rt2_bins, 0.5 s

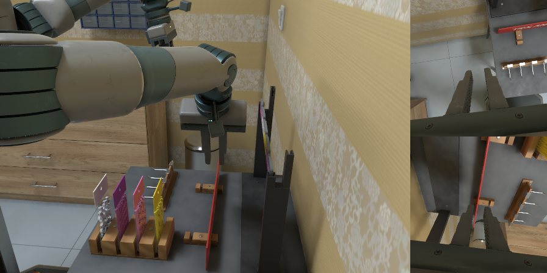R 633 -17 161, 0 42 -91, -100 -1 -1, 20. L 497 253 259, 25 0 -97, 0 -100 0, 24. Base. Camera 683 -709 540, -10 90 -42, 99 11 1

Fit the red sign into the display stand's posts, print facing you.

0 129 128 80 128 128 128 215 128 128 128 128 128 128 208 128 128 128
